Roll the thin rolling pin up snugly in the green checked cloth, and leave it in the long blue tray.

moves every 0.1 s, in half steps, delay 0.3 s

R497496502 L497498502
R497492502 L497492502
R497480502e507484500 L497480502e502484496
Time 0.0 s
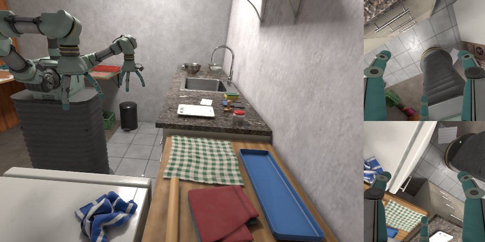C524 R411558422500600500498500600142t500418647i571541647m429541647e340504424 L430576541500600500502500400142t500582647i571459647m429459647e407522608

R497462502e507464500 L497462502e502466496
R497442502e507446502 L497442502e502448496
R497428502e506436505 L497428502e498438494
R497428502e508438504 L497430502e498438494
R497434502e507442502 L498434501e499440496
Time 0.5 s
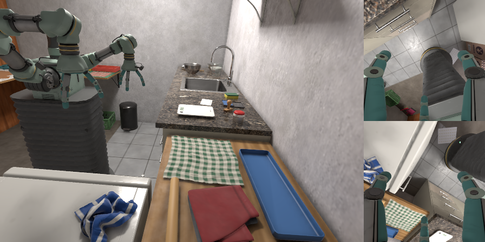C524 R411556422500600500498500600142t500418647i571541647m429541647e340502425 L430574541500600500502500400142t500582647i571459647m429459647e407520608

R498440501e507444500 L498442501e502444496
R498444501e507444500 L498444501e503446498
R498450501e506448495 L498452501e506452498
R498466504e506464495 L497466502e506466498
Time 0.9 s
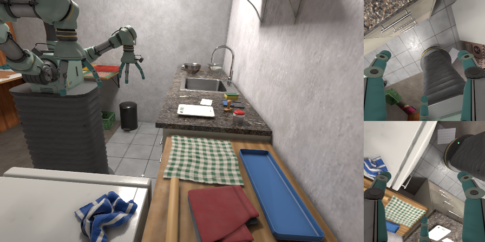C524 R411545422500600500498500600142t500418647i571541647m429541647e340492425 L430563541500600500502500400142t500582647i571459647m429459647e406509608

hold
hold
R497496502
hold
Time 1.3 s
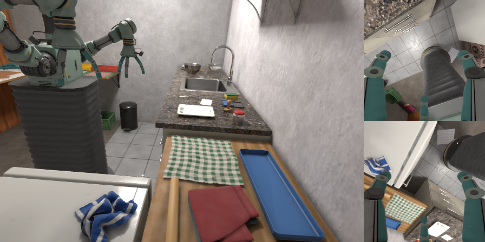C524 R411537421500600500498500600142t500418647i571541647m429541647e341484425 L430556541500600500502500400142t500582647i571459647m429459647e407501608

hold
hold
hold
R497498502502498499500
R497500502502494496500
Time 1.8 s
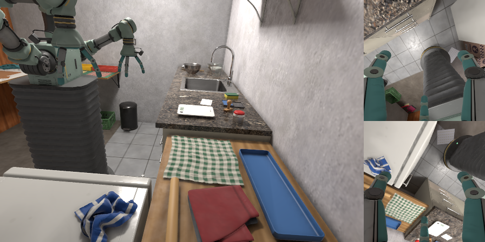C524 R411537422500600500498500600142t500418647i571541647m429541647e340483424 L430555541500600500502500400142t500582647i571459647m429459647e407500608

R497504502507488492500e494506495
R495508504512480489500e486506491
R495512506515474484500e479510488
R497514510519468478500e472516483
R500518513523462470500e466522478
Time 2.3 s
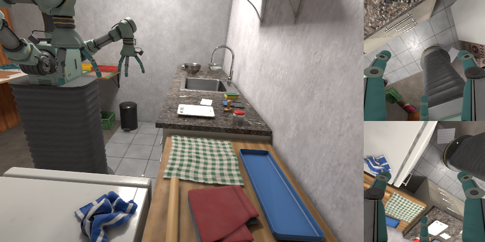C524 R411537422501600501496499600142t500418647i571541647m429541647e340484424 L430555541500600500502500400142t500582647i571459647m429459647e407500608

R503520518527458465500e459528475
R508520521528454457500e455534473
R512520526529454449500e453542470
R518516531529454441500e451548467
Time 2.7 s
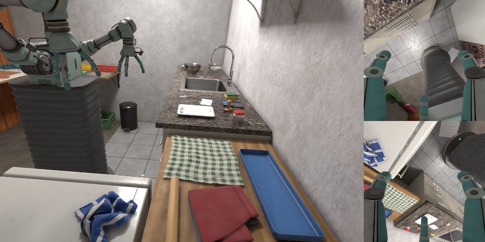C524 R411540423510599512479490597142t500418647i571541647m429541647e334486421 L430555541500600500502500400142t500582647i571459647m429459647e407500608

R525510534529458431500e449554465
R531502535527462425500e452560466
R538498531525470419500e455568466
R543490528522478416500e462576466
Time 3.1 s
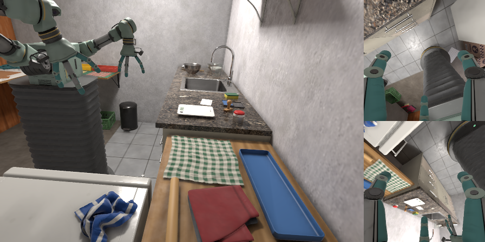C524 R414544427529590532452485586142t500418647i571541647m429541647e326492417 L430555541500600500502500400142t500582647i571459647m429459647e407501608

R548486521520488416500e465580466
R551486515515500416500e473584467
R552490506512510422500e482586469
R553498498507520430500e489588471
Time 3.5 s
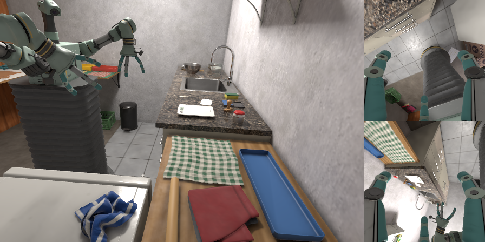C524 R421543432555566552433498574142t500418647i571541647m429541647e318502412 L430555541500600500502500400142t500582647i571459647m429459647e407501608

R550508490503526440500e498586474 L498498504
R550522487498532454500e508584477
R546540488495536466500e514582479
R542556493490536480500e520572483
